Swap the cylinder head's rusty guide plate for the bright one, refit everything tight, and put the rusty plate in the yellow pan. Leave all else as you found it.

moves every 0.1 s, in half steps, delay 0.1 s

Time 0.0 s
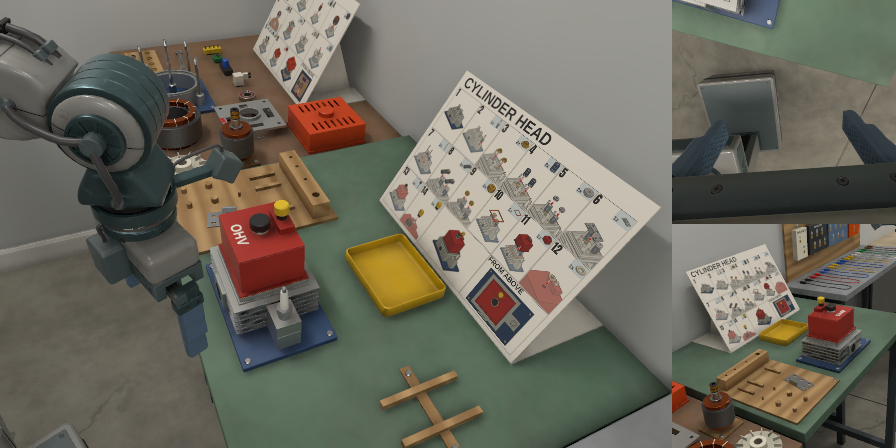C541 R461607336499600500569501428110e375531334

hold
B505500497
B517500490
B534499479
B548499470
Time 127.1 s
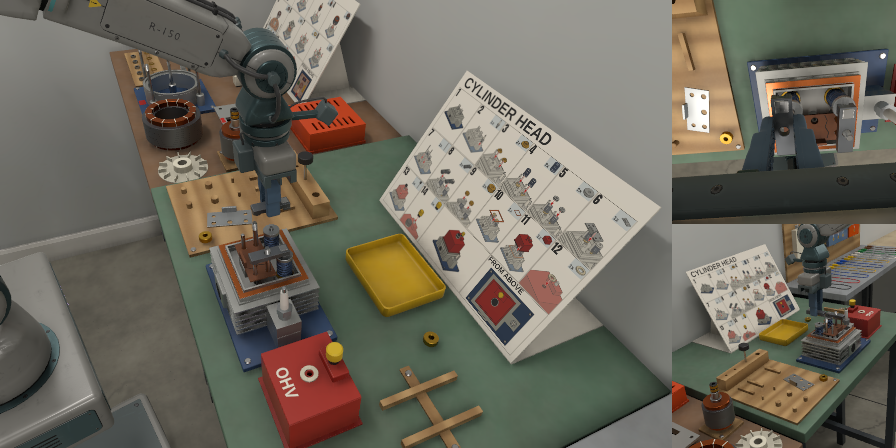C541 R485629405500600500541500409017e411535373

R569566559499500499500e571542573
R563568556e570546566
R562574552e569552559
R561576550
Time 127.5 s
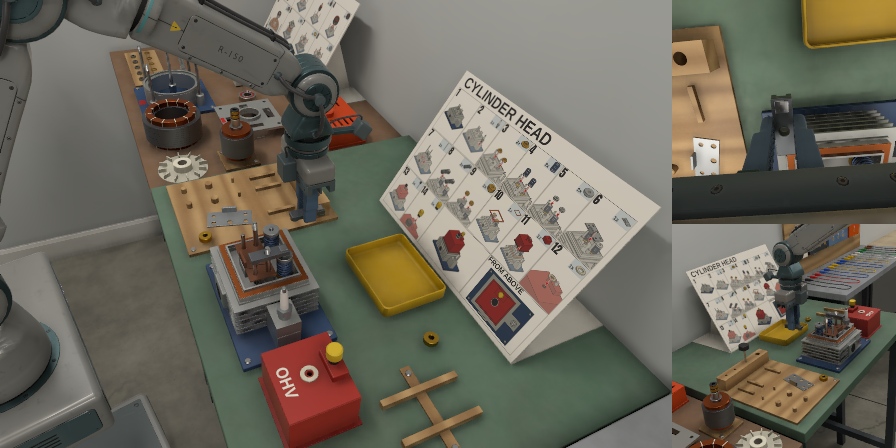C541 R498643417500600499541500409017e426544387

R555576547
R537574531
R518568513
R503552503
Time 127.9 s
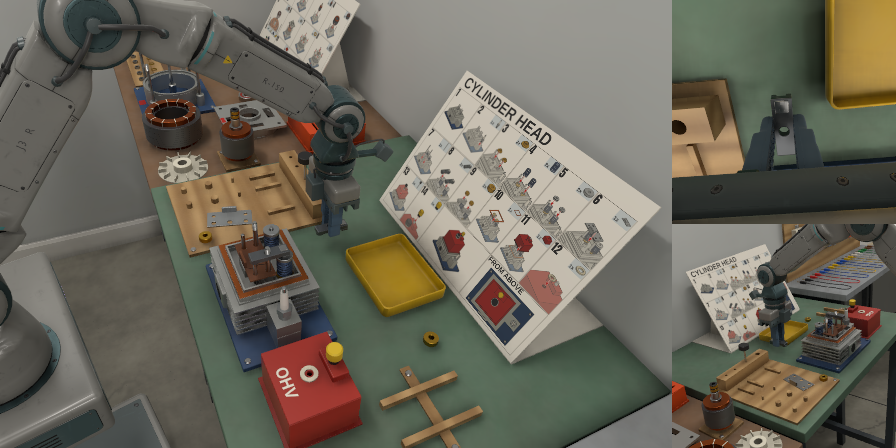C541 R506658423500600500541500409017e436554395

R500536500
R499518499
hold
hold
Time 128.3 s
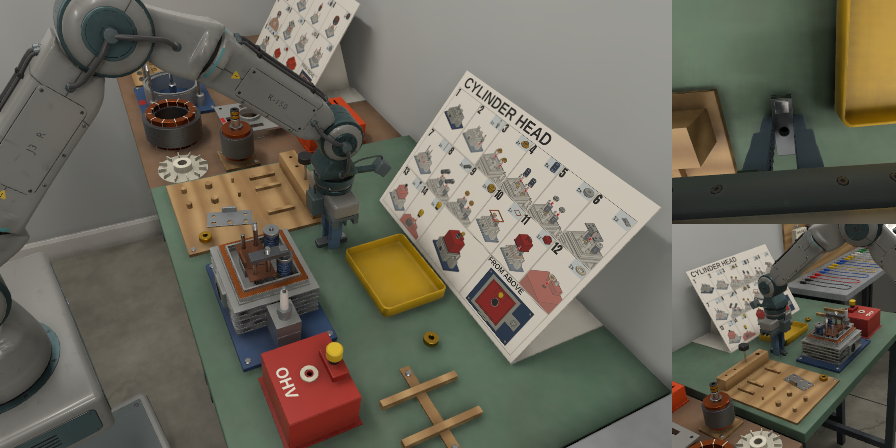C541 R506663423500600500541500409017e438555396

R500500500500500500512
hold
hold
hold
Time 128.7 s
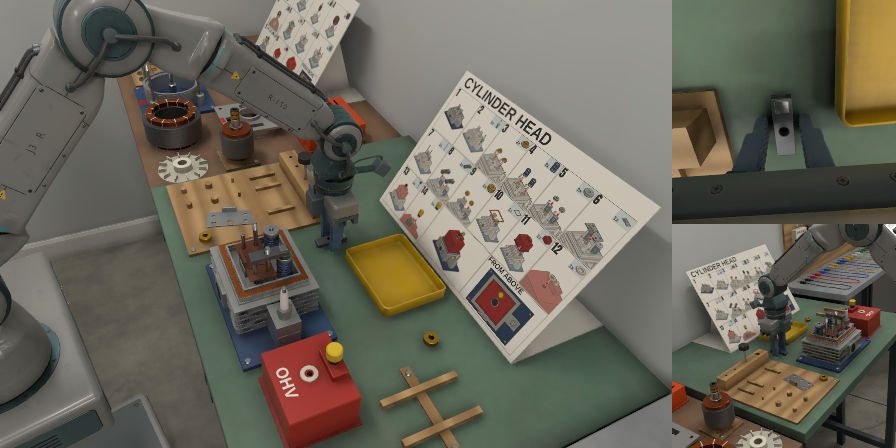C541 R506663423500600500541500409029e438555396

R500496500
R500480500
R500460497
R492436486
R481420468
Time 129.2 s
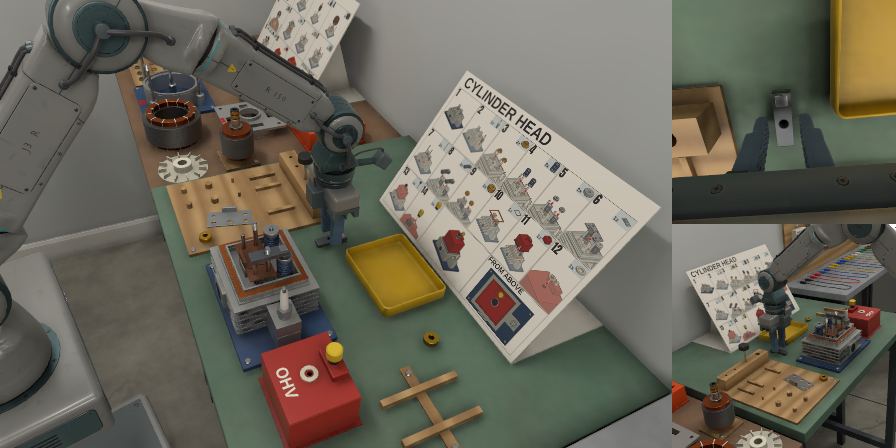C541 R506656423500600500541500409029e435552394

R468414448
R460416434
R456420426
R456422423
